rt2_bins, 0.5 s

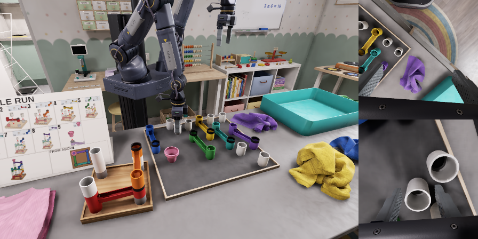R 372 -219 823, 0 0 -100, -51 86 0, 51. L 431 100 1178, 0 0 -100, 0 100 0, 110. Base. Camera 794 -842 1298, -48 72 -50, 83 56 1

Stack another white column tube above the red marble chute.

0 128 127 128 128 128 128 184 128 128 128 128 128 128 0 128 128 128
